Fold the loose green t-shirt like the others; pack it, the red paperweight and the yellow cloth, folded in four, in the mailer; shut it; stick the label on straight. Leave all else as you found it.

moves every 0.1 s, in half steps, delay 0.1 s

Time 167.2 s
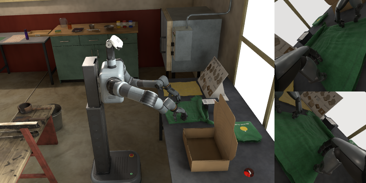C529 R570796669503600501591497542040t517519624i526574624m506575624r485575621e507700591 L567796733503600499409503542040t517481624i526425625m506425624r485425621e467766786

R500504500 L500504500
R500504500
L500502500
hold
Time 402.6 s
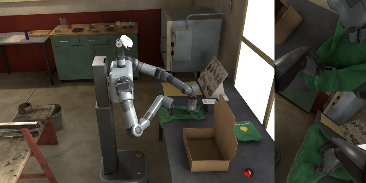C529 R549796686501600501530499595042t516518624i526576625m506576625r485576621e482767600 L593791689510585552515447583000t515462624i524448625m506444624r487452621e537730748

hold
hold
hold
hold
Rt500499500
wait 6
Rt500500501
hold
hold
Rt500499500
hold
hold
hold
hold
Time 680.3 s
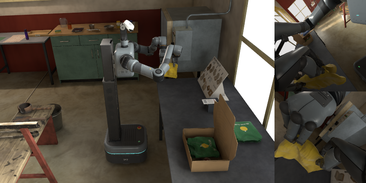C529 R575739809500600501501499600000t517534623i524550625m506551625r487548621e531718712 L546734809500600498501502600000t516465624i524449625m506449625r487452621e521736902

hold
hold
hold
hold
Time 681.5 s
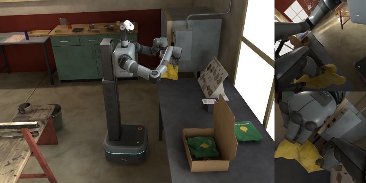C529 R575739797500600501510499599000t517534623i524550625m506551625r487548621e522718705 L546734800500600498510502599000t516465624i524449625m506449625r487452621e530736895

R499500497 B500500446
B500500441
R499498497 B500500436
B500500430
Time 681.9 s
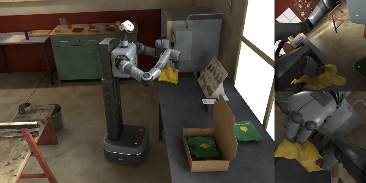C529 R572739777500600501526499597000t517534623i524550625m506551625r487548621e505718694 L545734784500600498527502596000t516465624i524449625m506449625r487452621e543736881

R498498499500502500500 B500500427
R498500499t505534485 B500500423
L498498499 B500500420
B500500417
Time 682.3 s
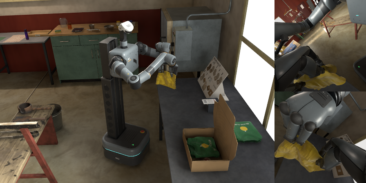C529 R562739747501600501549499587000t516535623i524551625m506552625r487548621e473718683 L537734762499600498549502587000t516465624i524449625m506449625r487452621e561736852

Rt505534484m500487493 B500500415
Ri498478489 B500500414
B500500413
B500500413
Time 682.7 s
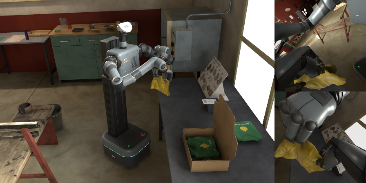C529 R547739724501600501567499574000t516535623i524551625m506552625r487548621e449718681 L525734743499600498567502574000t516465624i524449625m506449625r487452621e568735830

B500500414
L500500500 B500500415
B500500416
B500500419
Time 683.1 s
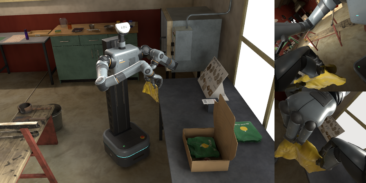C529 R523739702501600501584499555000t516535623i524551625m506552625r487548621e418718685 L507734726498600499584502555000t516465624i524449625m506449625r487452621e570735799

B500500422
B500500425
B500500428
B500500432
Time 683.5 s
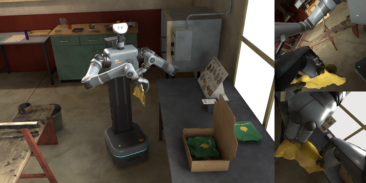C529 R497739687501600500594499534000t516535623i524550625m506552625r487548621e391718695 L487734714498600499594502534000t515464624i524449625m506449625r487452621e566735771

B500500437
B500500443
R502498501 B500500449
B500500454
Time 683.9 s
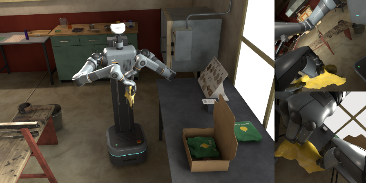C529 R474739680501600500599499515000t516535623i524550625m506552625r487548621e371718708 L469734709498600500599502515000t515464624i524449625m506449625r487452621e557735749

B500500460
L502500501 B500500466
R502500501 B500500473
B500500480
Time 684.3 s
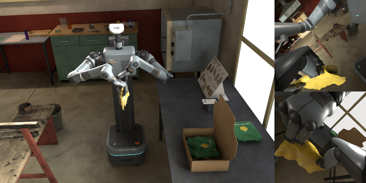C529 R457739678501600500600499502000t516535623i524550625m506551625r487548621e358718720 L457734707498600500600502502000t515464624i524449625m506449625r487452621e548736734

B500500487
R502500501500498500500 L504500502 B500500494
R502500501 B502500498
B506500501
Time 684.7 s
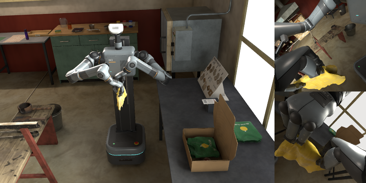C529 R453739678501600500600499499000t516535623i524550625m506551625r487548621e356718722 L454734707498600500600502498000t515464624i524449625m506449625r487452621e547736732

R501500498 B512500501
B519500501
B525500500
B530500500
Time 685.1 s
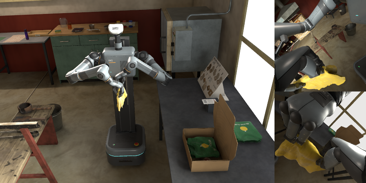C529 R453739674501600500600499500000t516535623i524550625m506551625r487548621e357718717 L454734703498600499600502499000t515464624i524449625m506449625r487452621e547736727

L499500497 B535500500
B540500500
B545500499
B549500499
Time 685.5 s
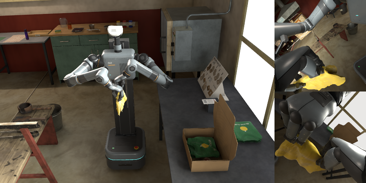C529 R453739657501600500600499500000t516535623i524550625m506551625r487548621e356718698 L453734685498600500600502499000t515464624i524449625m506449625r487452621e546736708

B554500500
B557500500
B561500500
B564500500
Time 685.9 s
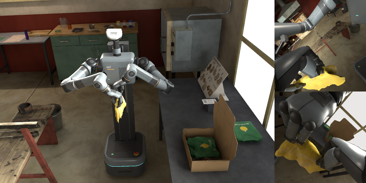C529 R453739636501600500600499499000t516535623i524550625m506551625r487548621e356718680 L453734664498600500600502499000t515464624i524449625m506449625r487452621e546736690

B567500500
B570500499
B572500499
B573500500
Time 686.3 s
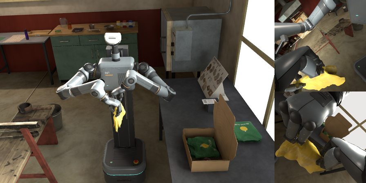C529 R452739607501600500600499499000t516535623i524550625m506551625r487548621e355718651 L452734636498600500600502498000t515464624i524449625m506449625r487452621e546736661

B572500500
B573500500
B574500499
B573500500
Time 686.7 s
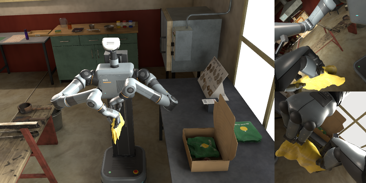C529 R451739576501600500600499499000t516535623i524550625m506551625r487548621e355718620 L452734604498600500600502498000t515464624i524449625m506449625r487452621e545736630

B571500500
B569500500
B567500499
B564500500
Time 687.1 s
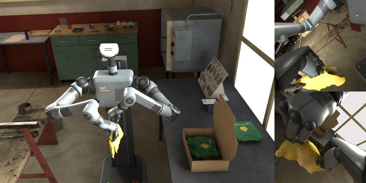C529 R451739544501600500600499499000t516535623i524550625m506551625r487548621e354718589 L451734573498600500600502498000t515464624i524449625m506449625r487452621e544736599

B562500500
B559500500
B555500499
B551500500
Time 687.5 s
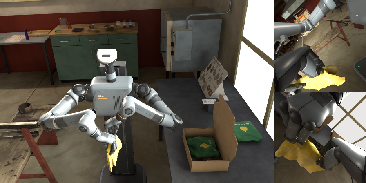C529 R450739515501600500600499499000t516535623i524550625m506551625r487548621e353718557 L450734543498600500600502498000t515464624i524449625m506449625r487452621e544736566

B546500500
B541500500
B536500500
B531500500
